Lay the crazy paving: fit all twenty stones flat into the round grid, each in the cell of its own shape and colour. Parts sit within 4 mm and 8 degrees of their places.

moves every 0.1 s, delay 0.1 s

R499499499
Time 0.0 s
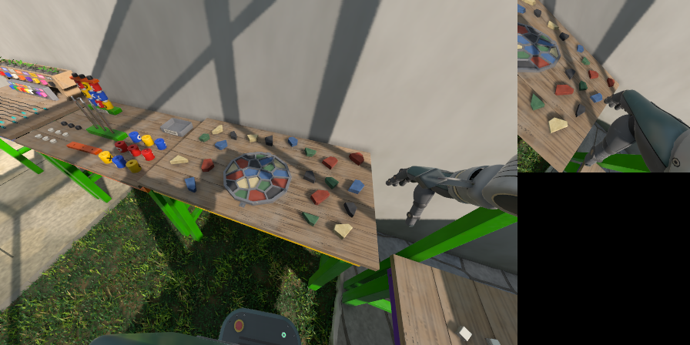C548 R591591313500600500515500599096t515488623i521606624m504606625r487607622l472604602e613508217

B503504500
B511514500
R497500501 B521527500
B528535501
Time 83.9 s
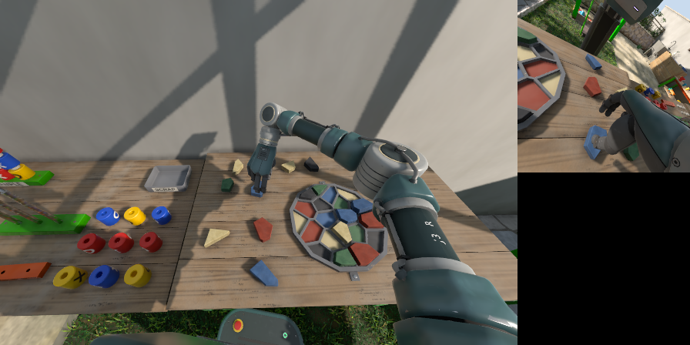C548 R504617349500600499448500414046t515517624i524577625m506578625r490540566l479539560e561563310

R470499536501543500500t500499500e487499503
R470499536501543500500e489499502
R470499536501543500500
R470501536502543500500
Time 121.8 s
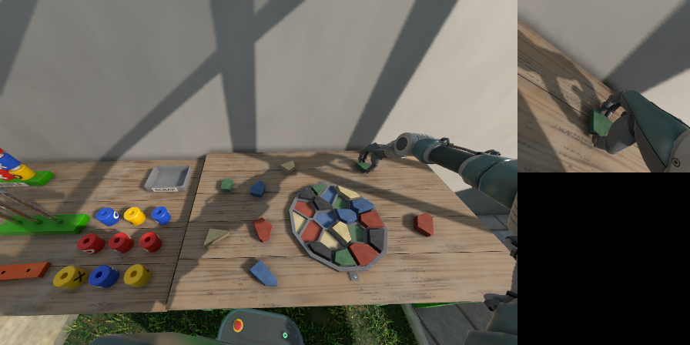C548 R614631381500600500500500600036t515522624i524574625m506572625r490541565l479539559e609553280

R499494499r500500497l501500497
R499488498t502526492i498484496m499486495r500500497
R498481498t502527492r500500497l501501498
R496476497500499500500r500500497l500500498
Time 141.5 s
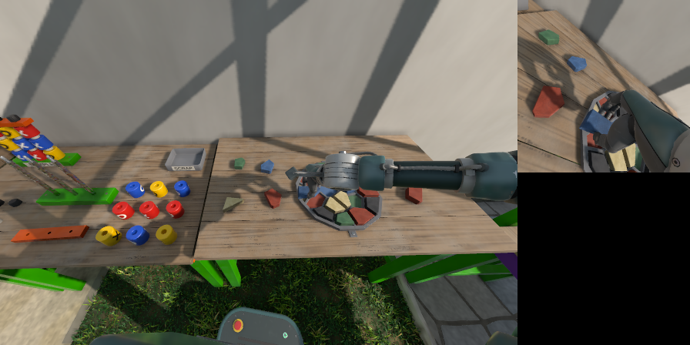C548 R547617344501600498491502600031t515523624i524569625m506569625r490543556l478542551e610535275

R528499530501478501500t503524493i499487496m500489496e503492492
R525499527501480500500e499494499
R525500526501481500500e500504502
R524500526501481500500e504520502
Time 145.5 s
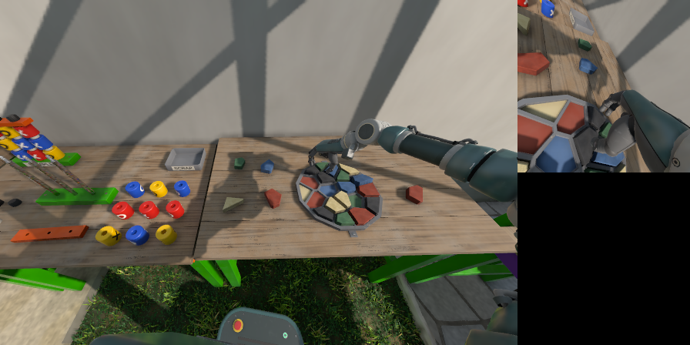C548 R554619367501600500428501570052t515513624i524580625m506580626r490539565l479539557e608548281

R438500476500504501500r500501501l500500502e487478512
R438500476500504501500r500501501e481475516
R438500475500504500500e475477520
R438499475500504500500e472481521
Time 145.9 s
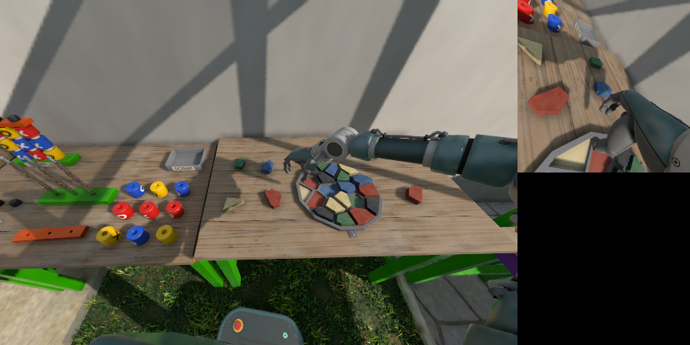C548 R529619357501600500432500573051t515514624i524580625m506580626r490540566l479539559e600537288

R438499476500504500500
R438500476500504500500
R438500476500503500500
R438500476500503501500
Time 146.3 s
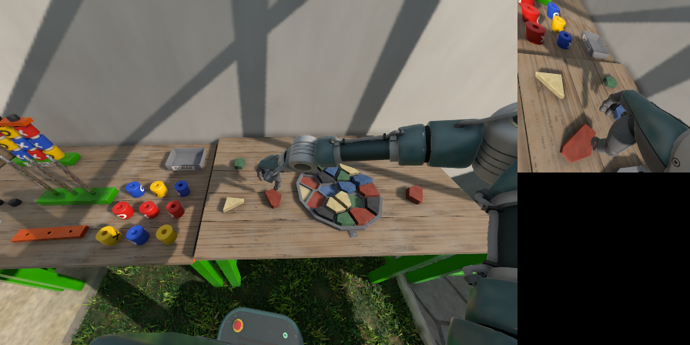C548 R504619347501600500435500576051t515514624i524580625m506580626r490540566l479539559e587535298

R439501476500504501500e461509524
R444505478500504500500e460508522
R452509481500503500500e461514519
R465512487e472515513
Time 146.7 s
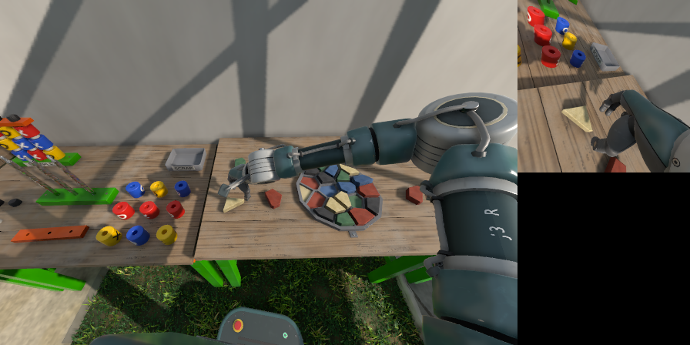C548 R481622338501600500439500579051t515514624i524580625m506580626r490540566l479539559e571540307

R480511492
R491508496
hold
hold
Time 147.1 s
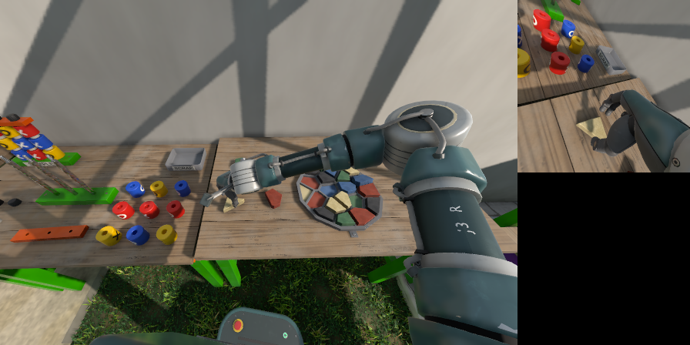C548 R476625336500600500440500580051t515514624i524580625m506580626r490540566l479539559e566543309

hold
R500504499
R499508499t500502500i500498500m500497500
R499510500t500506500i499497500m500497499
R499509500t500502500i500498500m500498500
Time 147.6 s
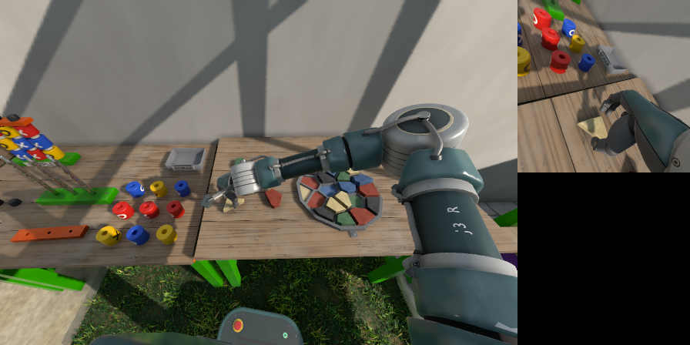C548 R476627336500600500440500580049t515515624i524579625m506579626r490540566l479539559e566545309

R499508499t500504500i500497500m500497500
R499506498t501511499i500494499m500493499r500500497l500500498
R499503499t500504500i500495500m500496500r499500500l500499500
Rt499499500i500496500m500495500r500500501
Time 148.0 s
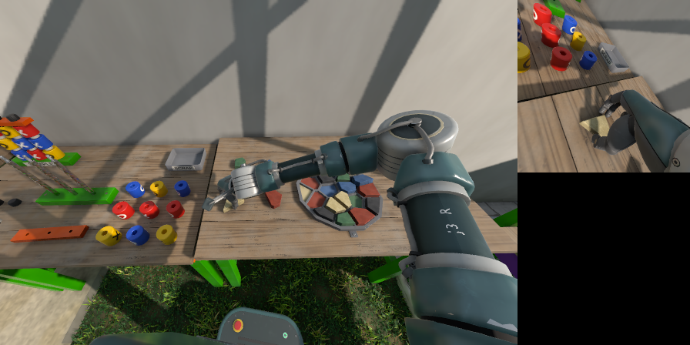C548 R476630336500600500440500580036t516522624i524573625m506573625r490540565l478539558e566547309

Rt499496500i500496500m500501500
R500501499t500503500i500498500m500499500
Rt501517497i499494499m500494498r500500498l501501498
Rt502523495i499491498m500490497r500500497
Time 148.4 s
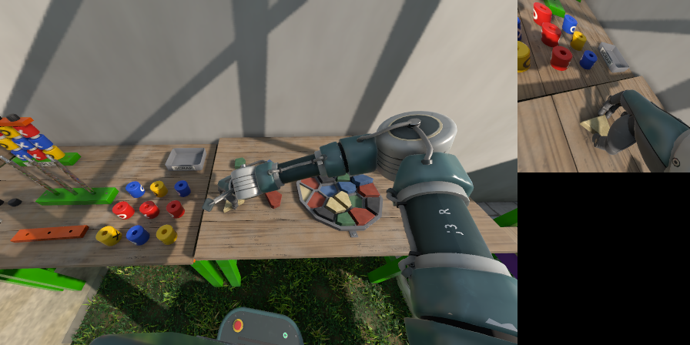C548 R476630336500600500440500580035t515521624i524570625m506572625r490540566l478539559e566547309

R499499499t501518496l501501497
R499495499t501518495i499490497m500490497r500500497
R499490499t501521494i498488497m500487496r500500497l500500498
R499483500t502522494i498488497r500500497l500500498e501484498
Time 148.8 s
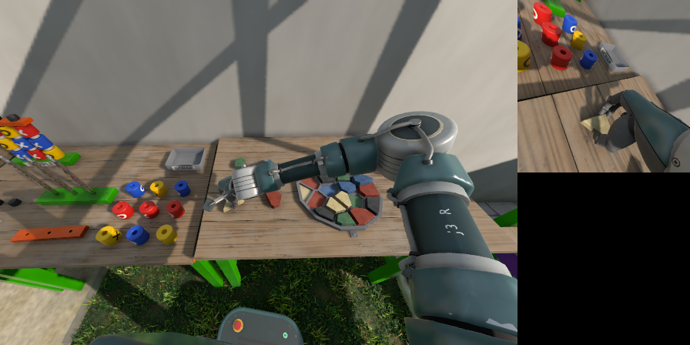C548 R476629336500600500440500580031t515524624i524569625m506571625r490540562l479540556e567546309

R501477500500502500500r500500497l500500498
R506475501500507500500t502526492i498487497m500487496r500500497l500501498
R515477502500513500500t503528491i498486496m500486495l500501498
R527484504500523500500r500501498l500501498
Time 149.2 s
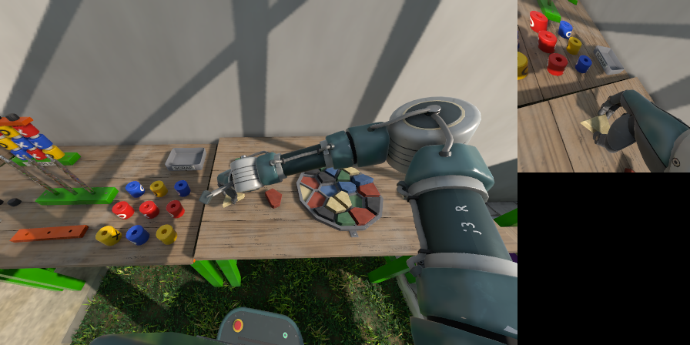C548 R478620337500600500445500584031t515524624i524569625m506571625r490540559l479540553e569539307

R537490506500532499500t502526492i498487497m500487496l500501498e515494494
R543495507500537499500t502525493i498488497r499501498e512497495
R546498508501540499500t502523493i498489497m500488496r499501499e510500496
R547500508500541499500t502521494i498490497m500489496e511501496
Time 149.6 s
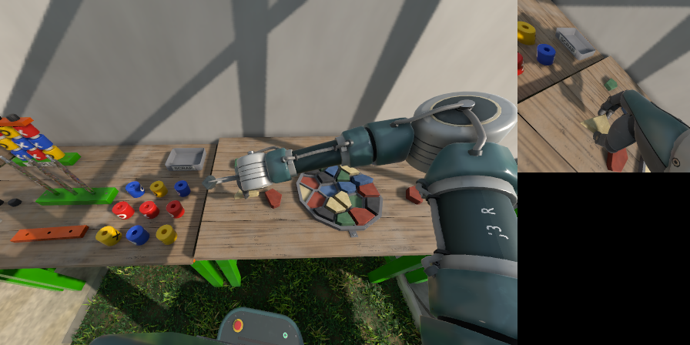C548 R494617339500600500488500599031t515524624i524569625m506571625r490541557l478541551e575539305

R547500508500541499500t502519495i498491498m500490497r500502499e508502497
R547500508500541499500t502517496m500491497e508503497
R548500507500541499500e507505497
R548500508500542499500t501516496i499491498e510504496
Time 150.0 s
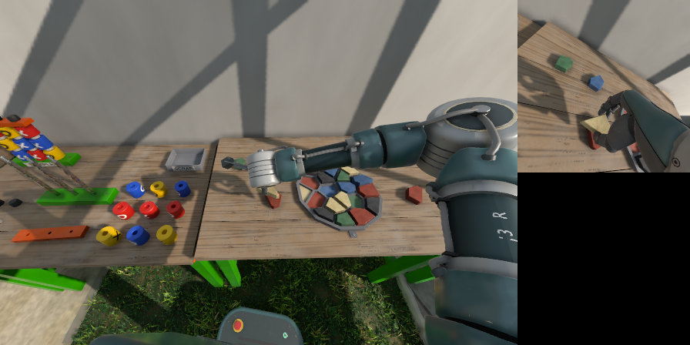C548 R514617343499600500545500589031t515524624i524569625m506571625r490543556l478542551e579540303

R548500508500542499500i499492498e508507497
R547502508500541499500e508507497
R545505507500539499500t501518496
R540508506500535499500
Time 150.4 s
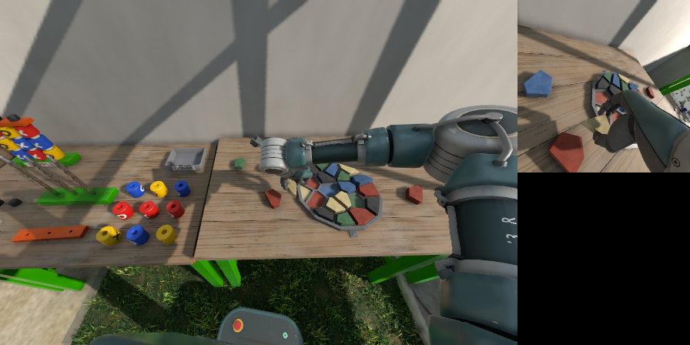C548 R534617347499600500587500548031t515523624i524569625m506571625r490543556l478542551e583542302

R532510505500528499500
R520509503500518499500
R510506501500509500500
R503503500500503500500
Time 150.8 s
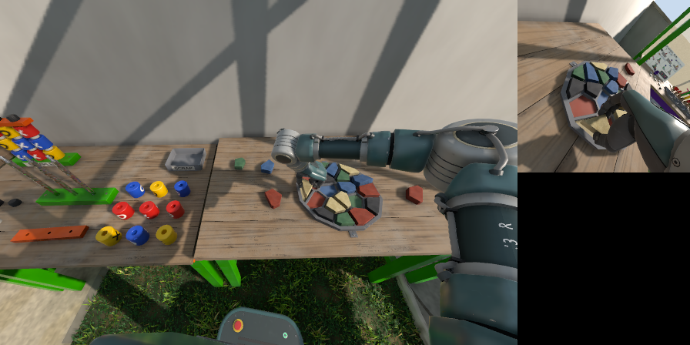C548 R546621349500600500599500515031t515524624i524569625m506571625r490543556l478542551e585547301

hold
hold
hold
R498502500500501499500
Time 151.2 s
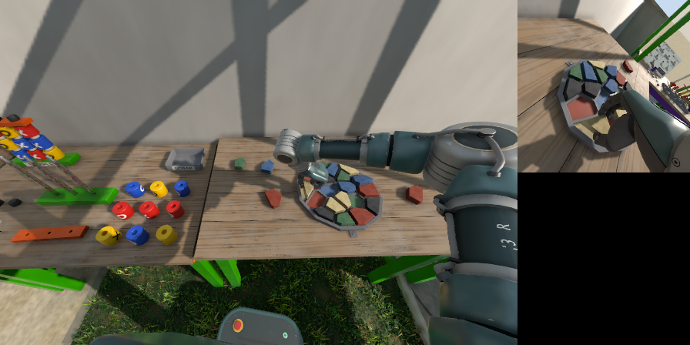C548 R546622349500600500599500514031t515524624i524569625m506571625r490543556l478542551e585547301

R497506501
R498510501500501500500t501517496
R499511500
R499511499
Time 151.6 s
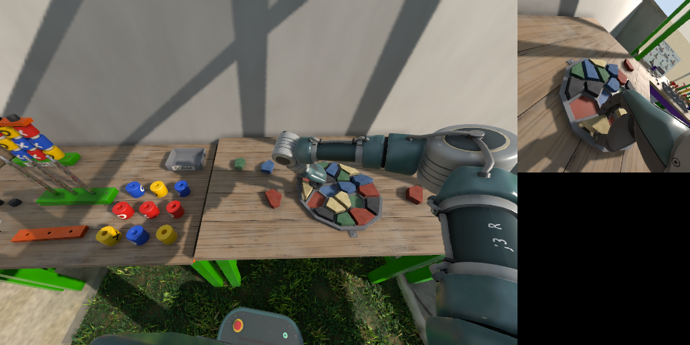C548 R546626349500600500599500512031t515523624i524569625m506571625r490543556l478542551e584549302

R498509499t501513497i499494498m500494498e497504502
R499506499t500504499i500498499m500498499e498501501
R499503499t500501500i500500501m500499500
R499501499t500501500i500499500m500499500
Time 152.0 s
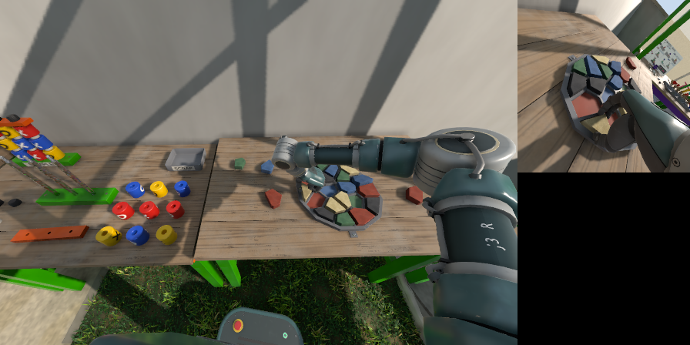C548 R546628349500600500599500512033t515523624i524570625m506572625r490543556l478542551e583550302

Rt500502500i499500500m500499500r500497510l501498509
Rt500507499i499497499m500497499r500497509l501498508
Rt501512498i499495499m500495499r500499504l500499503
Rt501509498i499496499m500496499r500500498l500500498
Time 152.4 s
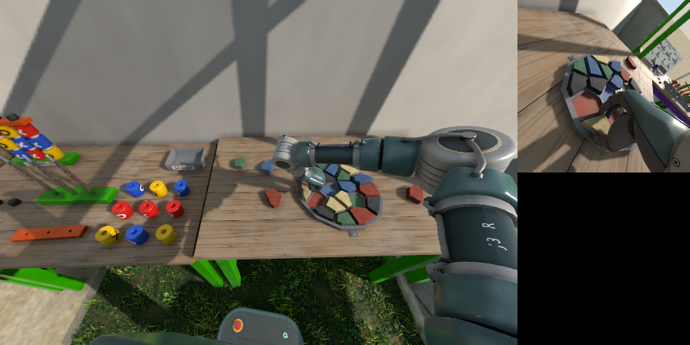C548 R546628349500600500599500512033t515523625i524570625m506572625r490540564l479539558e583550302

Rt500502500i500499500m500499500r500500498l500500498
Rt500498500i500501500m500501500
R499496500t500497500i500502500m500502500
R499491500t500499500i499500500m501500500
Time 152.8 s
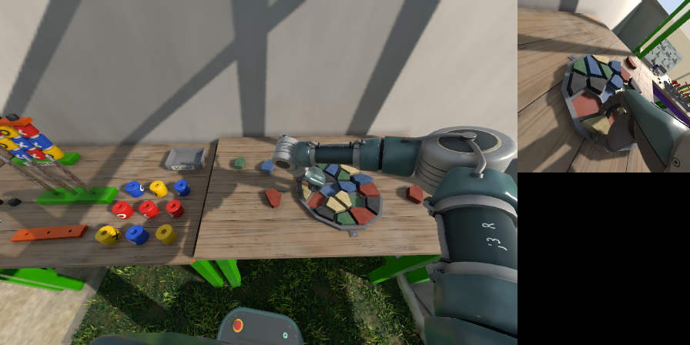C548 R546628349500600500599500512036t515521625i524571625m506573626r490540562l479539556e583549302

R498485500t500499500i500501500m500501500
R497482500501499500500t500496500i500504500m500503500
R489482504500495500500t500491500i500510500m500509500r500500502l500500502
R479484511500489500500t500487500i500514500m500513500
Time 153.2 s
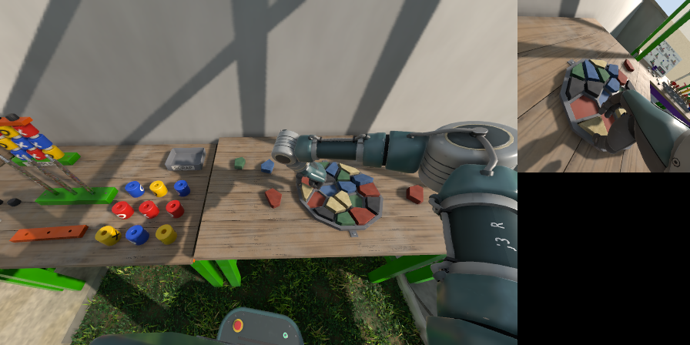C548 R544621350500600500599500515044t515517625i524576626m506577626r490540562l478539556e583546302

R463490520500481499500t500489500i500511500r500500502e475493512
R450496527500475500500r500500502l500500502e467497515
R441500532500470500500r500500502e460498516
R439501534500468500500i500501500l501500501
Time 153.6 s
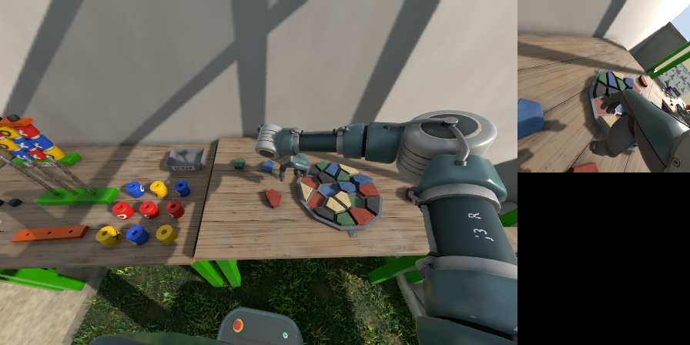C548 R526620361500600499588500547065t515507625i524587626m506587626r490540565l478539559e570545308

R437499535501467500500
R437500535501467501500e459506510
R437501535501466501500e459507508
R439502534501467500500e461516506
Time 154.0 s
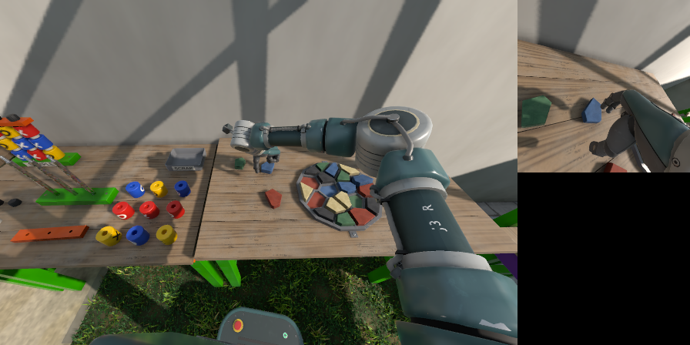C548 R500620376500600499557500582066t515506625i524587626m506587626r490540566l479539559e553547312

R446506530501472500500e467531504
R457511524501477501500
R473512515501485501500e482533500
R486508508501492501500e492525498
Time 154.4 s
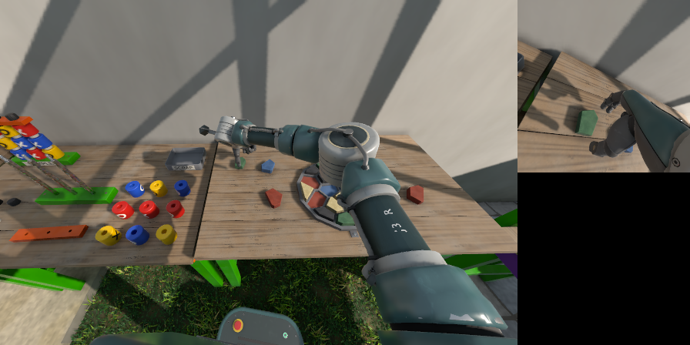C548 R482623386501600500526500596066t515506625i524587626m506587626r490540566l479539559e541558312

R496506502
hold
hold
R500500499
R500500499
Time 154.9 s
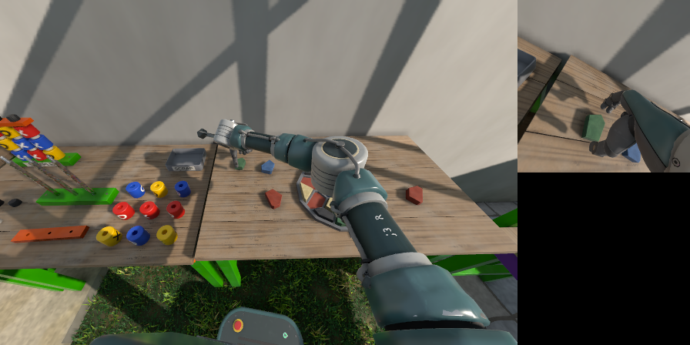C548 R480625387500600500524500597066t515506625i524587626m506587626r490540566l479539559e541562312

hold
R500500498
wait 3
R501504500500499500500
R501508500500498500500t500502500i500498500m500499500e501510499
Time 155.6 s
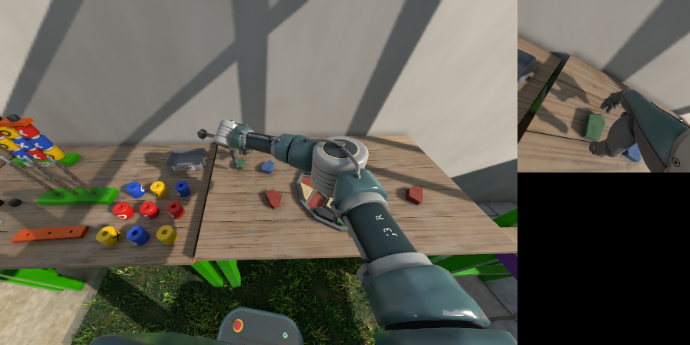C548 R480625386500600500524500597066t515506625i524587626m506587626r490540566l479539559e541562312

R501511499t501506500m500497499e501516498
R500510499t500502500m500498500e499514498
R500507499t500504500i500498500m500497500e497511499
R499505499t501512499i499493500m500493499r500500498l500500498e498510498
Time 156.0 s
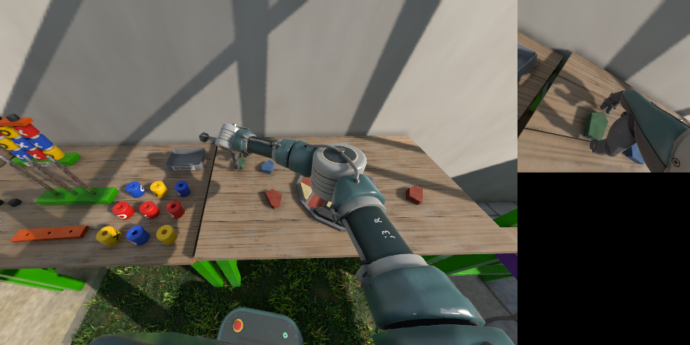C548 R481629387500600500523500597061t515510625i524586626m506585625r490540566l479539559e541567311

Rt500504500i500496500m500495500r500500501l500499500e499509498
R500502499t500498500i500495500m500495500r500500501l500500501
Rt500505500m500497500r500500501l500500501
Rt501519497i499491499m500492498r500500498l500501498
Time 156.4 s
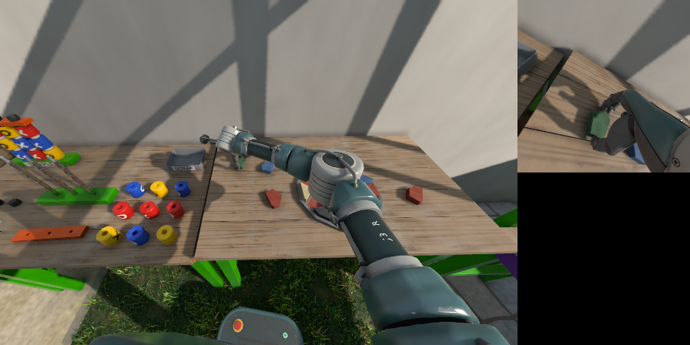C548 R481631387500600500523500597052t515513624i524580626m506579625r490540566l479539559e541570311

Rt502531493i499487498m500488497r500500497
Rt502531492i499485497m500487496r500500497l501500497
R500498499t502531492i498483497m500485496r500500497l501501498
R500495499t502528493i498484497r500500497l501501498
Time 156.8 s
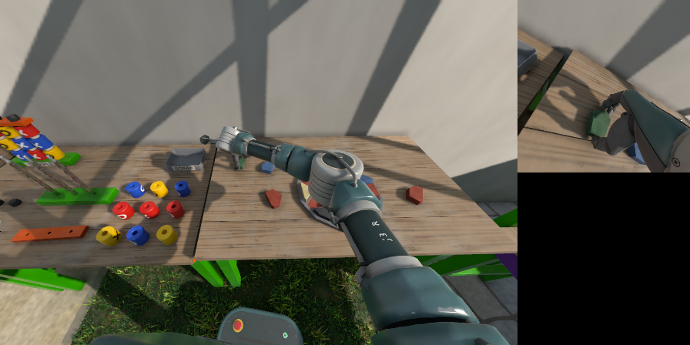C548 R481631387500600500523500597047t515517624i525579625m506578625r490540563l479540557e541570311

R499489499t502525494i498486498m500487497r500500497l500500498
R500482499t502522496i498489499m500490498r500500497l500500498
R502477498t502518497i498490499m500492499l500500498
R510475494t502516498i499491499m500493499r500501497l500501498
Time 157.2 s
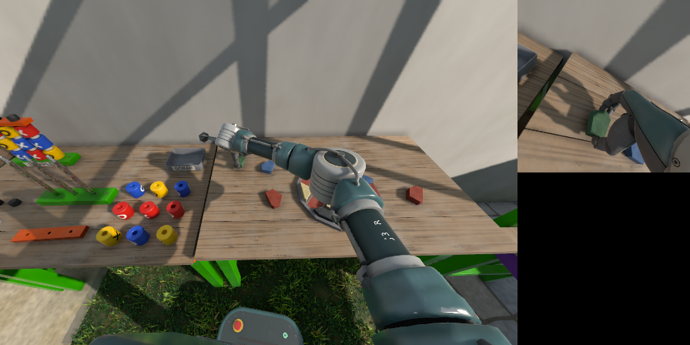C548 R481626387500600500523500597047t515517624i524580625m506578625r490540559l479540554e543567312

R521477489t501514498i499492499l500501498
R538483483500501500500t501513498
R551490477t501514498r499501499l500501499
R561495472500501500500t501516497i499491499m501492498e565497485
